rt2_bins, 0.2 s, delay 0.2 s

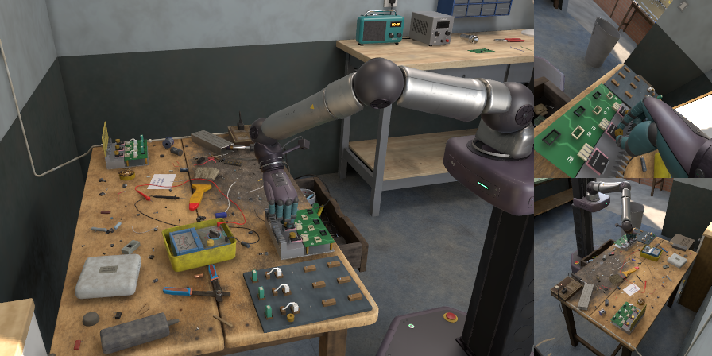R 555 -118 57, 0 0 -100, -11 99 0, 2, tips 11 34 124, 17 57 126, 7 45 70, -10 41 63, -22 41 56. Base. Camera 860 867 714, -22 -86 -46, -97 25 -1

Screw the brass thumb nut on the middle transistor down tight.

0 128 128 128 128 128 128 230 126 127 128 128 129 128 128 128 128 128 128 128 128 128 128 128 128 128
